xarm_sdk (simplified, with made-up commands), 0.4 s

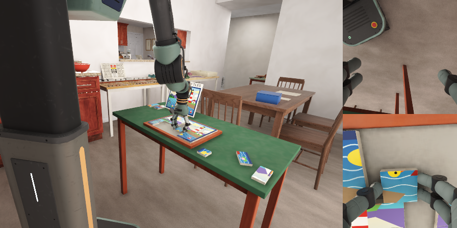R 436 -314 29, 1 0 -100, 60 80 1, 45, tips 0 -31 146, 12 30 147, -12 30 147. L 291 276 185, 0 0 -100, 47 88 0, 103, tips 0 61 145, 12 -59 147, -12 -59 147. Base. Camera -488 -393 422, 94 13 -32, 16 -99 5
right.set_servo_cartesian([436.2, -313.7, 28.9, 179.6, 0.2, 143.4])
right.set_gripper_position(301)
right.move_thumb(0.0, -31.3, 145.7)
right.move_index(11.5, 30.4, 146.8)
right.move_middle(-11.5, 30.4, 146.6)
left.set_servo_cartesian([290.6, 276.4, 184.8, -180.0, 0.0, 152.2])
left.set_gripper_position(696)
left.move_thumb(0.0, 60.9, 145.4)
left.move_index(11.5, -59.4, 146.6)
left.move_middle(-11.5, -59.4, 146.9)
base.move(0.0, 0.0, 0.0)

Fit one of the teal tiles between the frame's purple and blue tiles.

right.set_servo_cartesian([434.8, -315.8, 34.5, 188.1, 0.2, 143.5])
right.set_gripper_position(361)
right.move_thumb(0.0, -35.0, 145.7)
right.move_index(11.5, 35.0, 146.8)
right.move_middle(-11.5, 34.6, 146.6)
left.set_servo_cartesian([290.9, 276.2, 184.8, -180.0, 0.1, 152.2])
left.set_gripper_position(698)
left.move_thumb(0.0, 60.9, 145.3)
left.move_index(11.5, -59.7, 146.6)
left.move_middle(-11.5, -59.7, 146.9)
base.move(0.1, -0.1, 0.0)
